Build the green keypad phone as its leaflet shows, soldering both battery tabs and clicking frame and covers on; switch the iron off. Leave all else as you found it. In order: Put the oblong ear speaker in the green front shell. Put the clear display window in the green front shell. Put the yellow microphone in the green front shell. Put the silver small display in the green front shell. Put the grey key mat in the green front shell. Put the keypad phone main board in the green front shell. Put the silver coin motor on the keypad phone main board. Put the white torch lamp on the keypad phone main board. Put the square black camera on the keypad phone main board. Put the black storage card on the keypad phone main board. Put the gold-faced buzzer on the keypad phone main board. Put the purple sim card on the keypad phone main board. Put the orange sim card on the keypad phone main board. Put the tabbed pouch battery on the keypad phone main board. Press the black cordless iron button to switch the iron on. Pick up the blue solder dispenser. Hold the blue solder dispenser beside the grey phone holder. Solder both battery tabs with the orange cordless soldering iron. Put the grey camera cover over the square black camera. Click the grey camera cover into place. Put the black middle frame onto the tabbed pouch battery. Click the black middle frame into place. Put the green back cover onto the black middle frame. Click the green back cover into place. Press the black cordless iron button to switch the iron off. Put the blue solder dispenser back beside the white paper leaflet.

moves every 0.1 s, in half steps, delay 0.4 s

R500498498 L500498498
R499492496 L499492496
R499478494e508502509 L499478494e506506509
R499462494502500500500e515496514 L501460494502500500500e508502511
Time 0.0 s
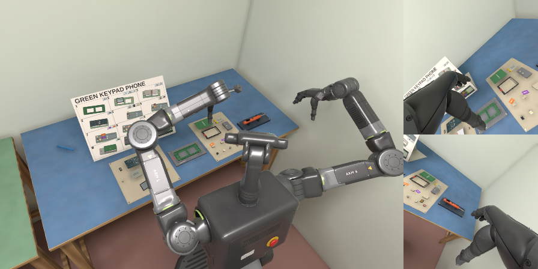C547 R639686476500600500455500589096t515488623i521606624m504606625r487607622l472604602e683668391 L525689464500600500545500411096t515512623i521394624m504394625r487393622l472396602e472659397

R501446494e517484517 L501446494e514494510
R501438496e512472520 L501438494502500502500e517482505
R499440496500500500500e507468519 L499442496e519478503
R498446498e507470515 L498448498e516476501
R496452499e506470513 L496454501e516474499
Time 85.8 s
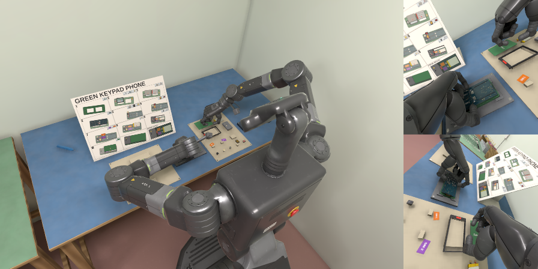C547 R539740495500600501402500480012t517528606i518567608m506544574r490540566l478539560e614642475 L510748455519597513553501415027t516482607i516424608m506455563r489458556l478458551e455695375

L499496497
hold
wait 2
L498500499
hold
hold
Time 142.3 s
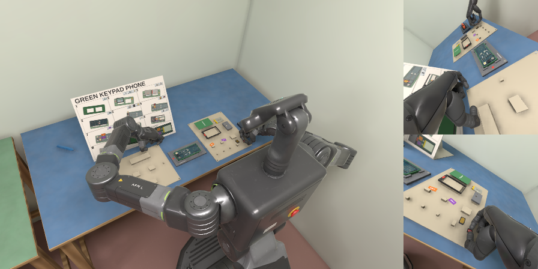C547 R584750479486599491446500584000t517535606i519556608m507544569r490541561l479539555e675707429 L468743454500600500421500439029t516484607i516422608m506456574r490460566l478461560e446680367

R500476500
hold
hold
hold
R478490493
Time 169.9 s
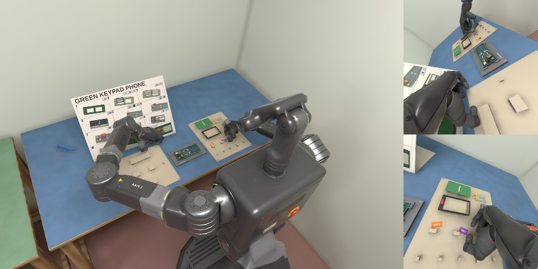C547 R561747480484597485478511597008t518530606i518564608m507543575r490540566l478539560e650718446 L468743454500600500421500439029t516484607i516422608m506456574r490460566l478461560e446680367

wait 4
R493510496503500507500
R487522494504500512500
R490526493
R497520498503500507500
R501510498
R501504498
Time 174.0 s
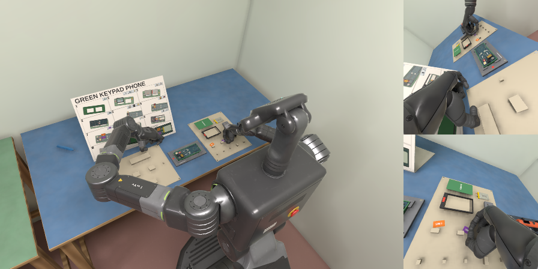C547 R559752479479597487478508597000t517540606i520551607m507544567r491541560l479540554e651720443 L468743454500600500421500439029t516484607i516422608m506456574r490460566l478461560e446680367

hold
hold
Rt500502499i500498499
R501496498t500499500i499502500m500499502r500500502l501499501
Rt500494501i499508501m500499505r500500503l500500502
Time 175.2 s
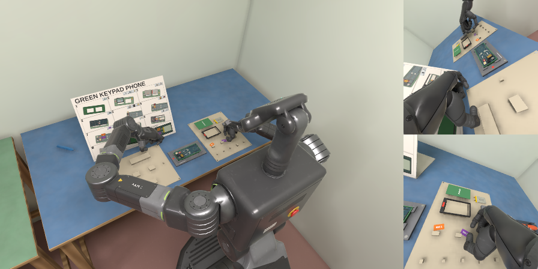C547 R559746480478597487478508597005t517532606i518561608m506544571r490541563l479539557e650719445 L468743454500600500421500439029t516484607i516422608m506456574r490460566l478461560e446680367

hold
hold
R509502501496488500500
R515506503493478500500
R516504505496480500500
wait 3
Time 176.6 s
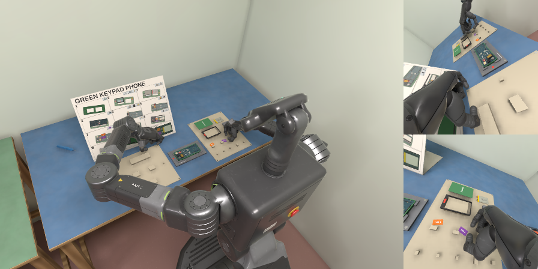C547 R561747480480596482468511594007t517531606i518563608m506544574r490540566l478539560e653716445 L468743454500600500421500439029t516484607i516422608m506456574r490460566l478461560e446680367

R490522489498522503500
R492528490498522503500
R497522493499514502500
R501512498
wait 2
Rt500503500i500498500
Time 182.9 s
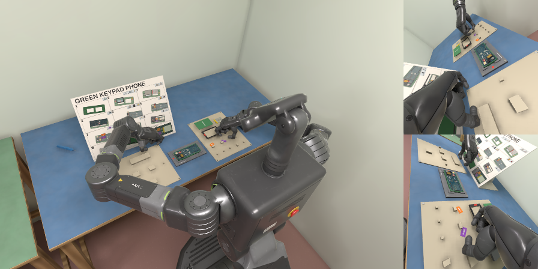C547 R557747481495599489401497516015t517526607i517569608m506544574r490541566l478539559e655705454 L468743454500600500421500439029t516484607i516422608m506456574r490460566l478461560e446680367

hold
R501498498
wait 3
R499510490503500492500
R498522484503502485500
R496528483503502485500
R498522492
R499512497
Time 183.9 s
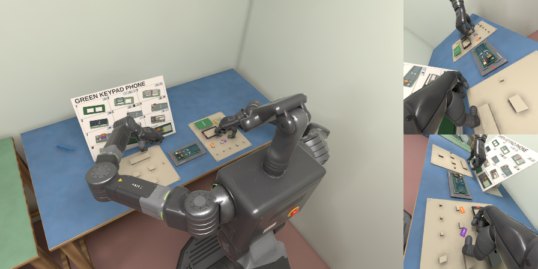C547 R557747481495599490400496506015t517526607i517569608m506544574r490541566l478539559e654705455 L468743454500600500421500439029t516484607i516422608m506456574r490460566l478461560e446680367

R501504498
R501500498501500498500
hold
hold
hold
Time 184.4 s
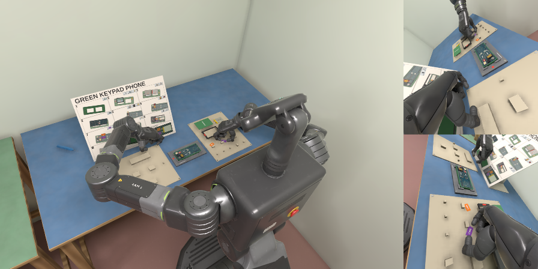C547 R557752479503600491400503507015t517526607i517569608m506544574r490541566l478539559e652707455 L468743454500600500421500439029t516484607i516422608m506456574r490460566l478461560e446680367

hold
R501502498
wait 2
Rt500505500i500496501
hold
Ri500496501
Ri500496501
Rt500499499i500498500m500500499
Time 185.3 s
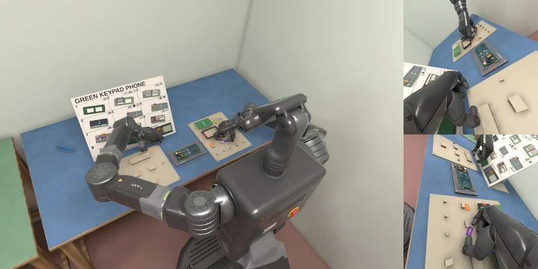C547 R557752479503600492400504507015t517526607i517568607m506544574r490541566l478539559e651707455 L468743454500600500421500439029t516484607i516422608m506456574r490460566l478461560e446680367

Rt500501498i500498499m500500497r500500497l501500498
hold
Rt500504499i500497499m500500497r500500497l501500497
Rt500503499m500500497r500500497
Rm500500497l500500498
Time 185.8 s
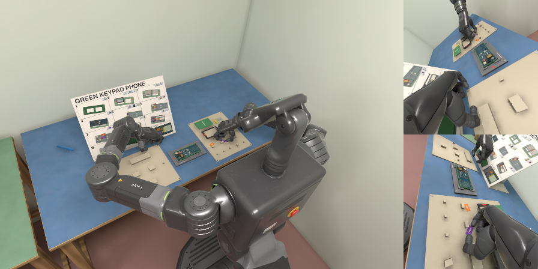C547 R557752479503600492400504507010t517528607i518564608m506544574r490541566l478539559e651707455 L468743454500600500421500439029t516484607i516422608m506456574r490460566l478461560e446680367

Rm500500497r500500497l500500498
R501498498
R501490498
R501480498m500500499r499501499l500501499
R501468498
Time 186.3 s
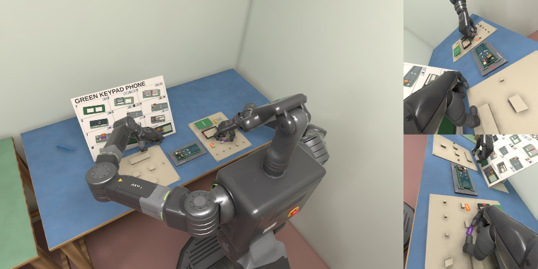C547 R557752479503600492400504507010t517529606i518565607m507544569r491540561l479539556e651707455 L468743454500600500421500439029t516484607i516422608m506456574r490460566l478461560e446680367

R501464498
R501474498
hold
hold
hold
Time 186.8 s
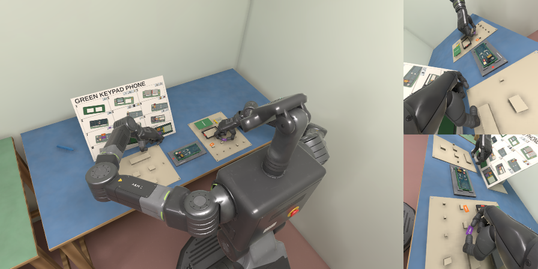C547 R557749479504600492400504507010t517529606i518565608m507544567r490541559l478540554e652706456 L468743454500600500421500439029t516484607i516422608m506456574r490460566l478461560e446680367

R483490489500494500500
R465484477502484501500
R438484463503474502500
R421490453503468502500
R408496447503464502500
R404498445503462502500
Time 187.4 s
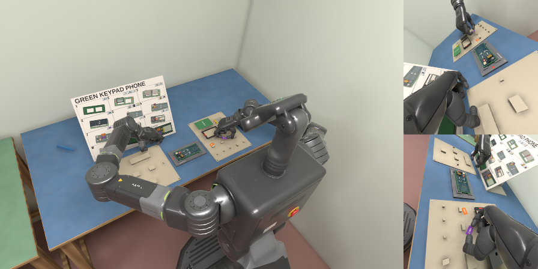C547 R556746478504600492400504505010t517529606i518565608m507544567r490541559l478541554e651705456 L468743454500600500421500439029t516484607i516422608m506456574r490460566l478461560e446680367

R406498444503460502500
R406498444503460502500
R406498444503462502500
R409498446503464502500
R420500451503468502500
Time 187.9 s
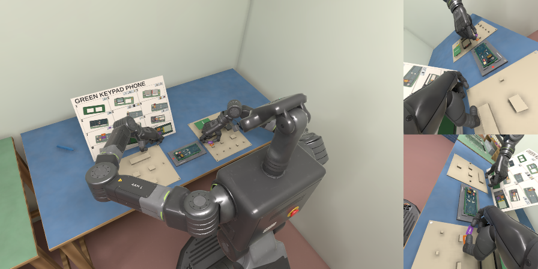C547 R536745467504600495403503477010t517529606i518565608m507544567r490541559l478541554e633710461 L468743454500600500421500439029t516484607i516422608m506456574r490460566l478461560e446680367

R432502458502472504500
R453510470502478504500
R470514480501484503500
R487510491
R496502495499496502500
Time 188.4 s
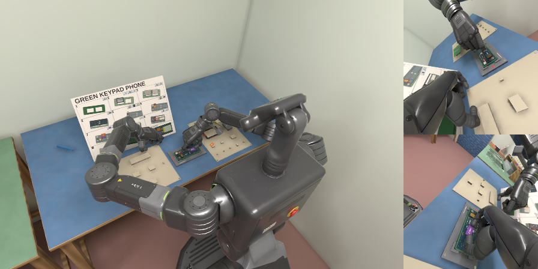C547 R514745455504600499414503450010t517529606i518565608m507544567r490541559l478541554e609712462 L468743454500600500421500439029t516484607i516422608m506456574r490460566l478461560e446680367

hold
hold
hold
hold
hold
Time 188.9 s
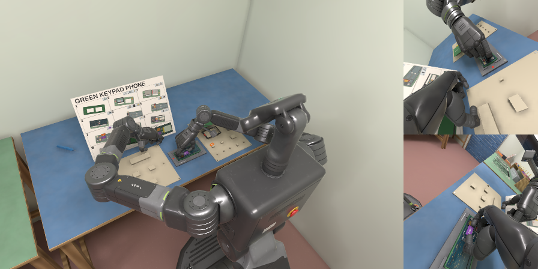C547 R508747452502600500419502441010t517529606i518565608m507544567r490541559l478541554e600712460 L468743454500600500421500439029t516484607i516422608m506456574r490460566l478461560e446680367

R503500502
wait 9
R503500499
R502502497
R504504498
R501502498
hold
hold
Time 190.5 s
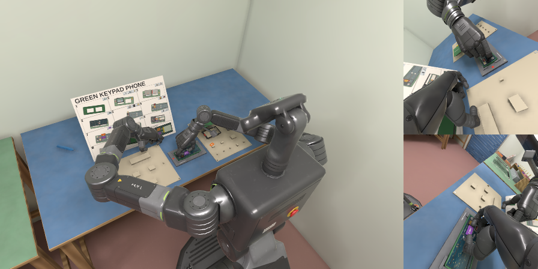C547 R508747452502600500419502441010t517529606i518565608m507544567r490541559l478541554e600713460 L468743454500600500421500439029t516484607i516422608m506456574r490460566l478461560e446680367

R503498499
hold
Rt500501500i500498499
Rt500501500i500499500
R502490501t500499500i500501500
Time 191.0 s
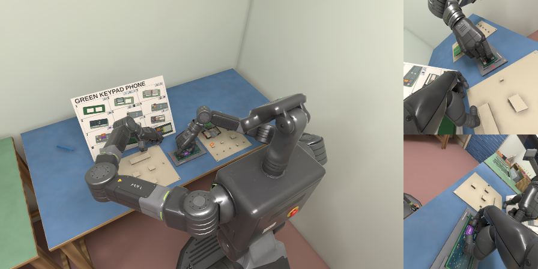C547 R508748452502600500419502441010t517529606i518565608m507544567r490541559l478541554e600713460 L468743454500600500421500439029t516484607i516422608m506456574r490460566l478461560e446680367

R503476502t500498500i500502500
R506466509
R511466516t500499500m500500503r500500502l500499502
R511478516m500500505r500498503l501498503
R508486510m500500506r500498503l501498503
Rr500499503l501499502
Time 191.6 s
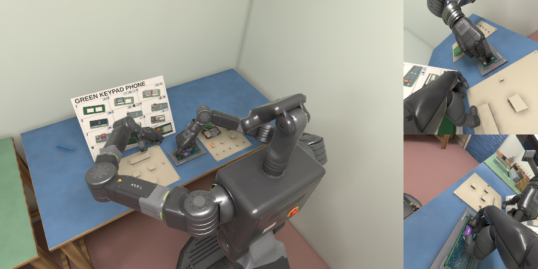C547 R508747452502600500419502441012t517528607i518565608m507544567r490541559l478541554e600712461 L468743454500600500421500439029t516484607i516422608m506456574r490460566l478461560e446680367

Rm500500503l500500502
Rr500500502
Rl500500501
Rr500501502l500501501
hold
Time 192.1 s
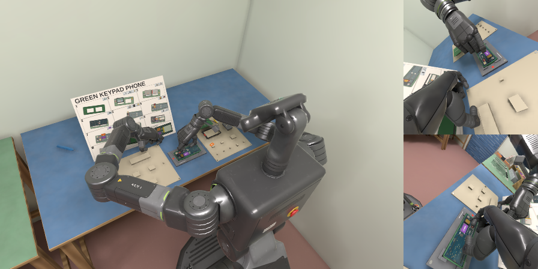C547 R510742455502600500419501441013t517527607i518566608m507543573r490539563l479538557e601710462 L468743454500600500421500439029t516484607i516422608m506456574r490460566l478461560e446680367

hold
Rl501500501
R503498499503502499500t500503500i500498500
R501500498500514500500t500501500i500499500
R501502498498530499500t500503499i500497499m500500498r500500498l500500498
R501504498496548500500t500503500i500496500m499500500r500500501l500500499
R501504498494558498500t500501500i500499500r500500501
R500504496494566498500i500499500m500500501r500500501l500500501
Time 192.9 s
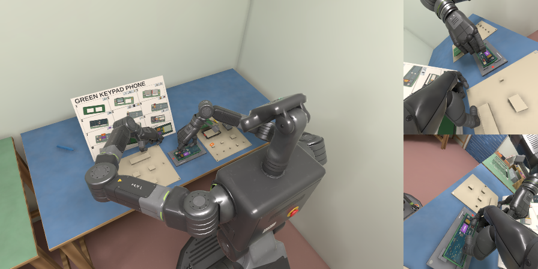C547 R510742455503600500419502442011t517528607i518566608m507543574r490540566l479539560e601710462 L468743454500600500421500439029t516484607i516422608m506456574r490460566l478461560e446680367

R500504496493568500500
R500504496494570501500t500502499i500497499m500500498r500500498l500500499
R500504496494570501500t500501500i500500501m500500501r500500499l501500500
R500504496493570503500t500503499i500498499m500500499r500500499l501500500
R500504496493570503500t500501500i500500501m500500501r500500501l500500501
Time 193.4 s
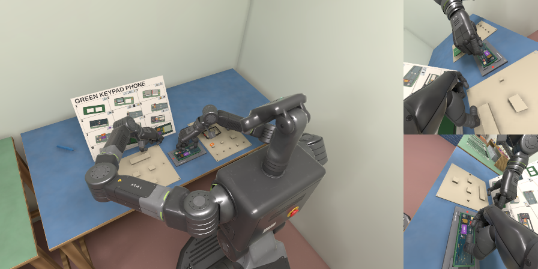C547 R510744454503600495402502481008t517530606i518563607m506543574r490540566l479539559e606714460 L468743454500600500421500439029t516484607i516422608m506456574r490460566l478461560e446680367

R500506496493570503500i500498500
R500504496495570504500i500500501
R502506494495570504500
R502504494495566504500
R503504495497558505500
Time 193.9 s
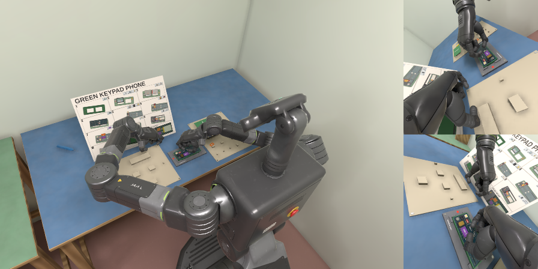C547 R509745454497599490405501533005t517532606i518562607m506543573r490540565l479539559e609722454 L468743454500600500421500439029t516484607i516422608m506456574r490460566l478461560e446680367

R502502497498548503500
R502502497499530502500
hold
hold
hold
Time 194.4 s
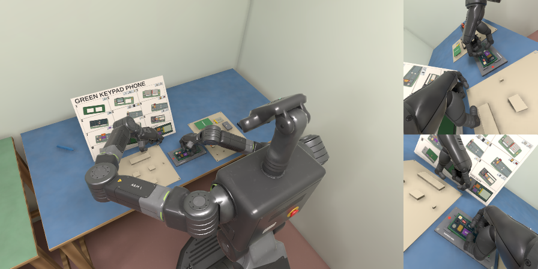C547 R509746453486599490439500580005t517532606i518562608m506543574r490540566l478539559e604730444 L468743454500600500421500439029t516484607i516422608m506456574r490460566l478461560e446680367

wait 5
R504506498
R504514498
R505514496
hold
hold
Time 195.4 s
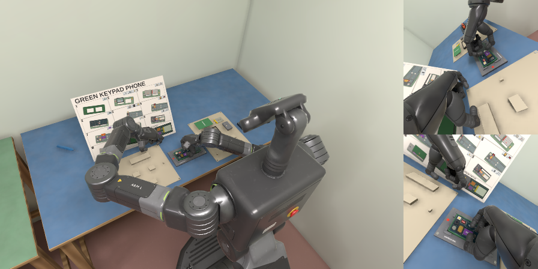C547 R509747452485598491447500585005t517532606i518562608m506543574r490540566l478539559e602731441 L468743454500600500421500439029t516484607i516422608m506456574r490460566l478461560e446680367

R505498496
hold
R506498494
Ri500500499
hold
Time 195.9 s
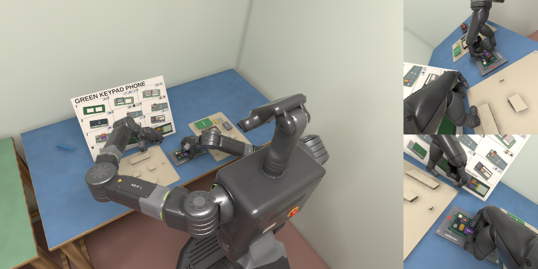C547 R509749452485598491447500585005t517532606i518562608m506543574r490540566l478539559e603732440 L468743454500600500421500439029t516484607i516422608m506456574r490460566l478461560e446680367

hold
R500494500
R502484501
R502474501
R508472503
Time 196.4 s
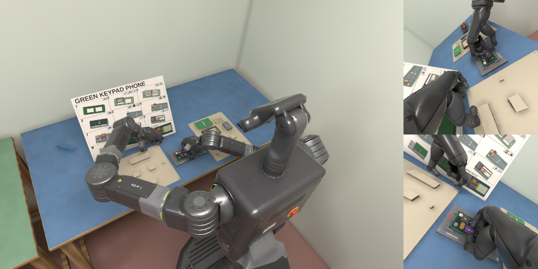C547 R510749451485598491447500585005t517532606i518562608m506543574r490540566l478539559e603732440 L468743454500600500421500439029t516484607i516422608m506456574r490460566l478461560e446680367

R511476505e500490514
R511484505
hold
hold
hold
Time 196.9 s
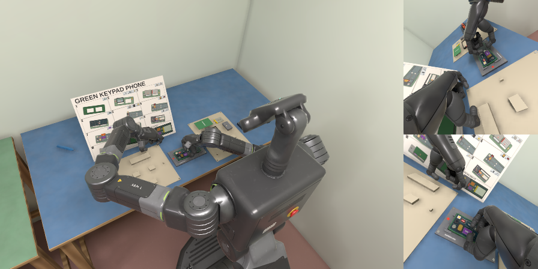C547 R510745451485598491447500585005t517532606i518562607m506543574r490540566l478539559e602731441 L468743454500600500421500439029t516484607i516422608m506456574r490460566l478461560e446680367

R510496507500482500500t500494501i499506500
R521496516500464500500t500493502
R533496526500444500500t500494501i499505500
R541498529500432500500t500498499
R543498530500426500500
R543498533500424500500
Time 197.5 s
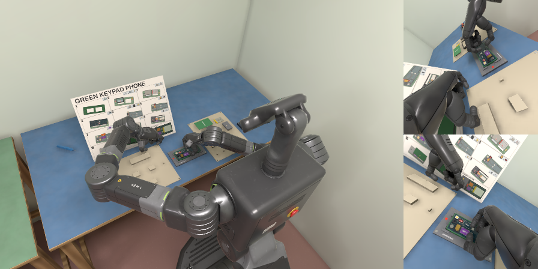C547 R511744452486598490444500583007t517531606i518563607m506543574r490540566l478539559e604730443 L468743454500600500421500439029t516484607i516422608m506456574r490460566l478461560e446680367

R543500533499422502500
R543498533499420502500
R543498533499422502500
R543498533499422502500
R544500531499422502500
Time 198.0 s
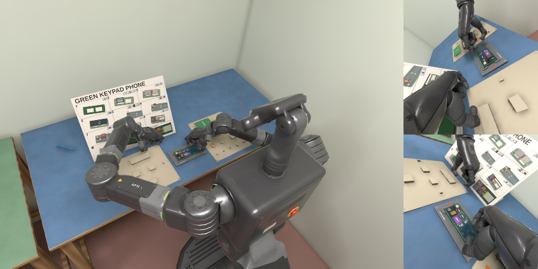C547 R519744458493599485413501548015t517526606i517568608m506543574r490540566l478539559e619722453 L468743454500600500421500439029t516484607i516422608m506456574r490460566l478461560e446680367

R543502530500422500500
R541502529500424500500
R539504525500426500500
R532508521500434500500
R525512514500446500500
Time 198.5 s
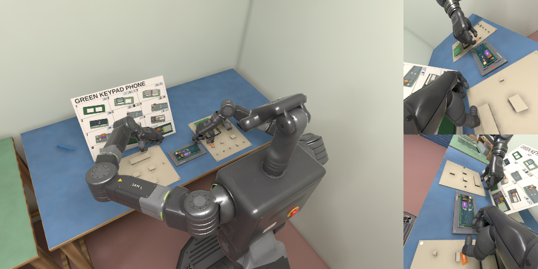C547 R531744467504599484402500480015t517526606i517568608m506543574r490540566l478539559e625712461 L468743454500600500421500439029t516484607i516422608m506456574r490460566l478461560e446680367

R513508509500468500500
R508504503
R503500499
hold
hold
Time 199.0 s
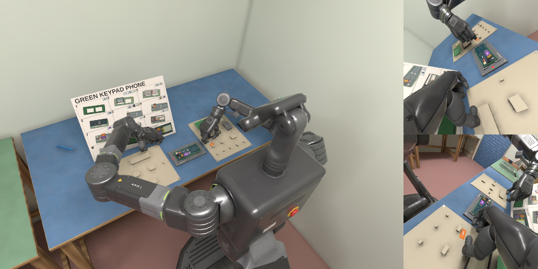C547 R539746473512599488428500431015t517526606i517568608m506543574r490540566l478539559e617707465 L468743454500600500421500439029t516484607i516422608m506456574r490460566l478461560e446680367

hold
hold
R499498497
hold
hold
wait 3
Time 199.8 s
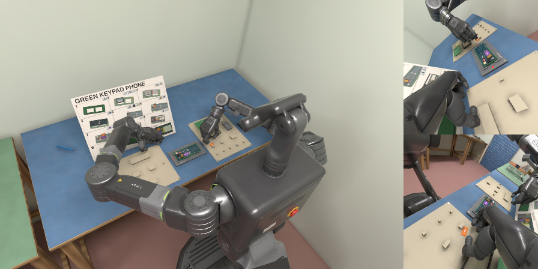C547 R540747473513599489432500427015t517526606i517568608m506543574r490540566l478539559e616707466 L468743454500600500421500439029t516484607i516422608m506456574r490460566l478461560e446680367

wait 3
R505512492
R509524487
R508530488
R503522495
hold
R501504498
hold
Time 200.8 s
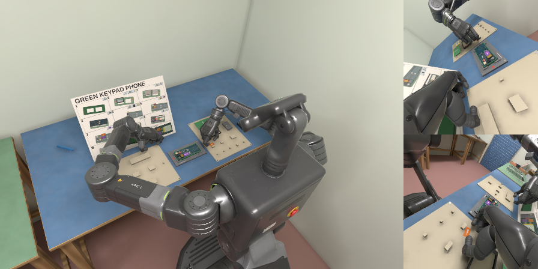C547 R540750471513599488432500427015t517526606i517568608m506543574r490540566l478539559e617708465 L468743454500600500421500439029t516484607i516422608m506456574r490460566l478461560e446680367

hold
hold
R501500498t499500501
hold
Rt499499501
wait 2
Rt500505500i500495500
hold
Ri500495500
Ri500495500
R501502498t500499499i500498499r500500499
